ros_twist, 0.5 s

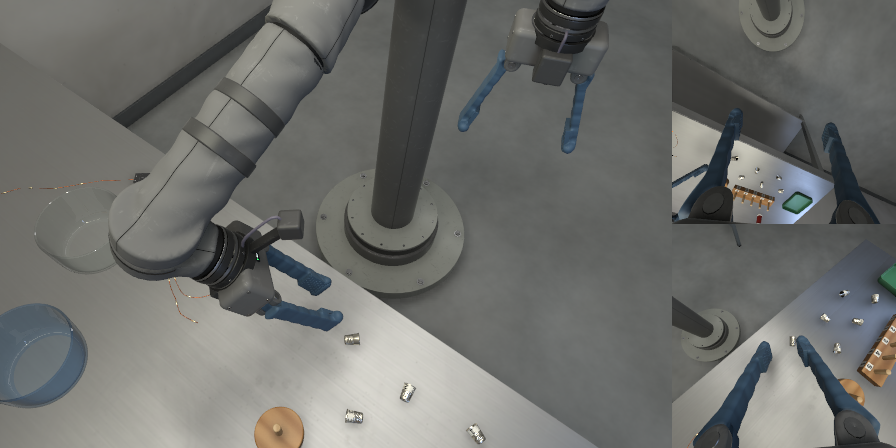R 638 -355 98, 8 62 -78, 98 7 16, 40. L 489 -55 203, 0 0 -100, 47 88 0, 124. Camera 897 -393 692, -53 11 -84, 20 98 0

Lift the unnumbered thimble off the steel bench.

right_twist: {linear: {x: 0.039, y: 0.038, z: -0.055}, angular: {x: 0.35, y: 0.26, z: -0.32}}
right_gripper: {position: 0.040}
left_twist: {linear: {x: 0.000, y: 0.000, z: 0.000}, angular: {x: 0.00, y: 0.00, z: 0.00}}
left_gripper: {position: 0.124}
